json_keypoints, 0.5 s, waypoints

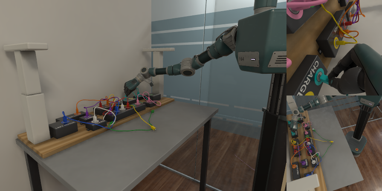R 633 -577 96, 44 -39 -81, 65 76 -1, 0, tips 11 41 124, 17 49 125, 7 45 63, -10 43 56, -22 42 51. Base. Camera 555 720 402, -3 -97 -23, -100 4 -1
{"arm": {"points": [580.5, -530.8, 192.9, 627.0, -584.8, 95.9, 639.9, -569.6, 95.7], "thumb": [10.6, 40.8, 124.4], "index": [16.9, 48.8, 124.8], "middle": [6.7, 45.3, 63.0], "ring": [-10.5, 42.9, 56.2], "little": [-21.9, 41.9, 51.2]}, "base": [0.0, 0.0, 0.000]}

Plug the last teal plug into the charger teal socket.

{"arm": {"points": [581.1, -532.3, 201.4, 622.1, -591.9, 104.1, 644.9, -564.9, 103.5], "thumb": [15.9, 24.6, 124.5], "index": [14.8, 66.7, 125.0], "middle": [6.7, 42.7, 73.6], "ring": [-9.6, 40.4, 63.4], "little": [-21.0, 39.6, 56.5]}}
